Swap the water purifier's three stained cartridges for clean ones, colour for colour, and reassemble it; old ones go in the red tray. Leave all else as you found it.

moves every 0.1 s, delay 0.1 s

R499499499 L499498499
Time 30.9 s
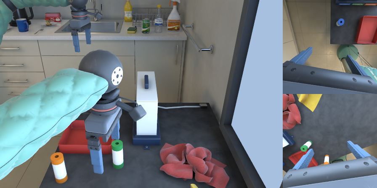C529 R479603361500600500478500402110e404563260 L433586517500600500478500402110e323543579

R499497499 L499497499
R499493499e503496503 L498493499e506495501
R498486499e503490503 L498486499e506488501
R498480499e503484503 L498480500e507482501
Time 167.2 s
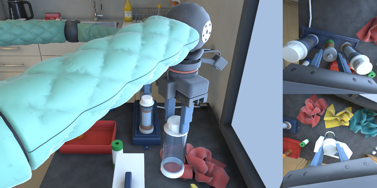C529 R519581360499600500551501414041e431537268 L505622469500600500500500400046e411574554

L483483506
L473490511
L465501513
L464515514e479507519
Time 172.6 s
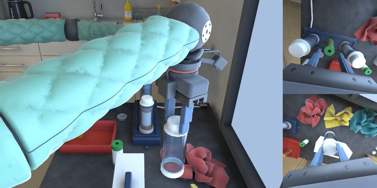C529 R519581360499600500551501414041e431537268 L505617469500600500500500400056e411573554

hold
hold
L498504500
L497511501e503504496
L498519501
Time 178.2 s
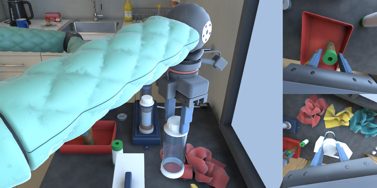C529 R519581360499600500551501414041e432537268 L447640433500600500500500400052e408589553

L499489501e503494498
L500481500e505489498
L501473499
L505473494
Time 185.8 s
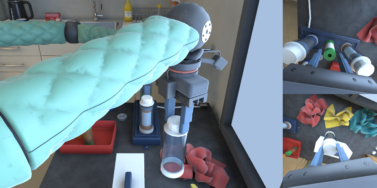C529 R519581360499600500551501414041e431537268 L505622469500600500499500400053e411576554

L497463501
L492470503
L486480505500500500503
L479492508
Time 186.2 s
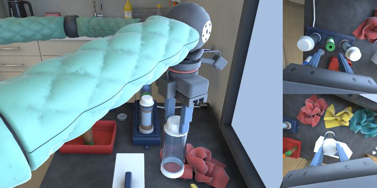C529 R519581360499600500552501414041e431537268 L503609470500600500500500400053e411569555

L474502510500500500505
L471517511
L472530511e483515514
L475538510e484516512
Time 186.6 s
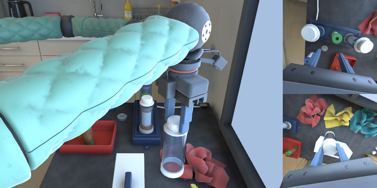C529 R519580360499600500551501414041e431537268 L492613475500600500500500400058e403570562

L477542508500500500503
L479544507
L480544507
L483541505
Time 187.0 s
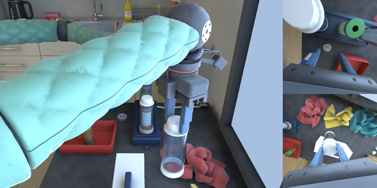C529 R519581360499600500551501414041e432537268 L483632478500600500499500400061e395577568

L487536504e494515501
L491525503
L494514502
L497505500
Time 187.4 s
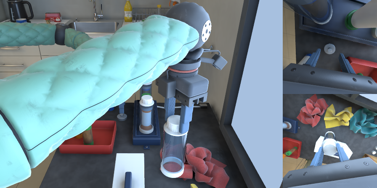C529 R519580360499600500551500414041e432537268 L478646480500600500499500400061e390583571

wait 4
L499499499
hold
hold
hold
L499503500
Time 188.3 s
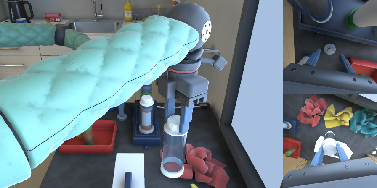C529 R519581360499600500551500414041e432537268 L478647480500600500499500400061e389584571

L499509500
L499516500
L500520500
L500518499
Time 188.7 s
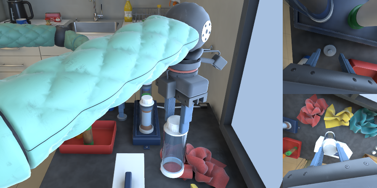C529 R519580360499600500551500414041e432537268 L478652480500600500499500400061e389586571

L499512499
L498505500
L499500500
hold
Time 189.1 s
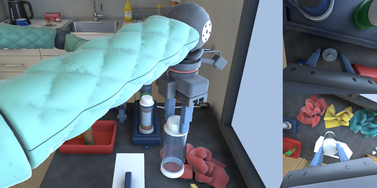C529 R519581360499600500551500414041e432537268 L478658480500600500499500400061e389589570

L499499499500500500460
L499499500500500500460
L499498500500500500460
L499498500500500500460
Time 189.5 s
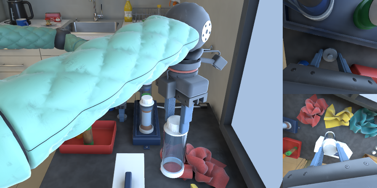C529 R519581360499600500551500414041e432537268 L478658480500600500499500400046e389589570

L499497500500500500490
L499492500500500500490
L500485499500500500490
L502473498e508490497
L505461497e511485496
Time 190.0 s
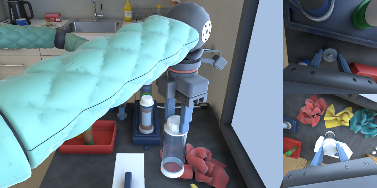C529 R519581360499600500551500414041e432537268 L478655480500600500499500400046e389588570

L509452496e514483494
L512448495
L516447493
L518452492
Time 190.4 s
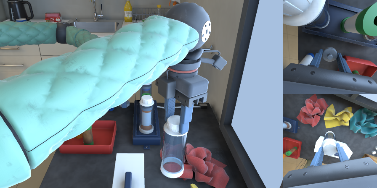C529 R519581360499600500551500414041e432537268 L482636479500600500499500400046e393580569

L524458490
L530465488
L534474486e531491472
L534484487e529493472
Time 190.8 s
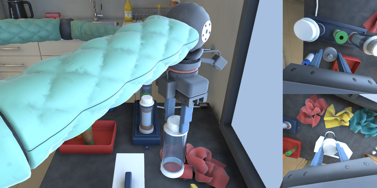C529 R519580360499600500551500414041e432537268 L493618474499600500499500400046e402574562

L526489490e524495476
R498498500 L515494494
L507496497
hold
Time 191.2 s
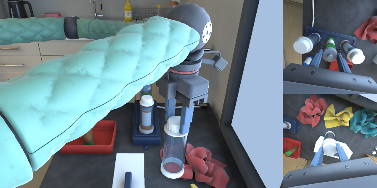C529 R519581360499600500552501414041e432537268 L505613470499600500499500400046e411570555

hold
hold
hold
hold
hold
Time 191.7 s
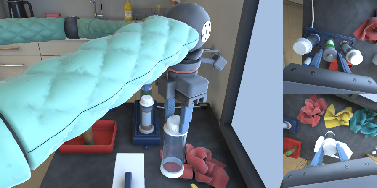C529 R519581360499600500551501414041e431537268 L505613469500600500499500400046e411570554

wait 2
L498504501
L498511501
L499518500
L500520500
